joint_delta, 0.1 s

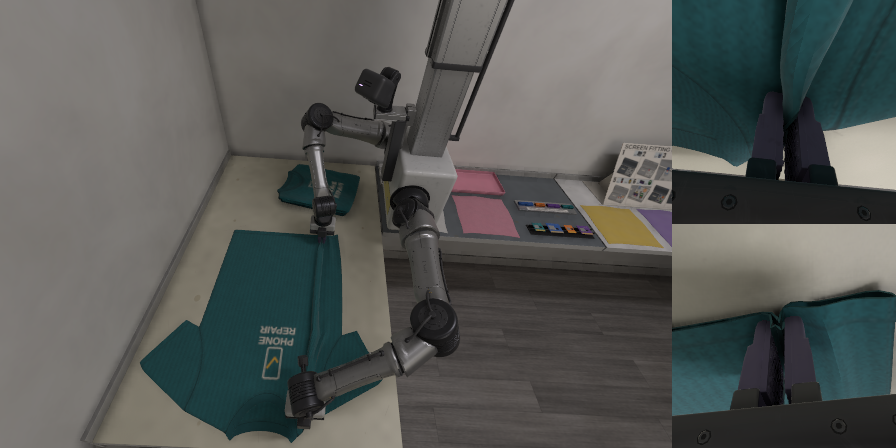R joints 111 -12 -122 107 -78 51 19, 332 124 15, 1 0 -100, -100 0 -1, 6. L joints 36 97 -58 79 100 -69 -108, 325 735 15, 0 0 -100, -100 -1 0, 7. Torso joints 217. Base. Camera 297 921 935, -1 -69 -72, -100 -5 7

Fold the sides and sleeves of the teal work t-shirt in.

R503504504502504503497501 L502503503503499494502501
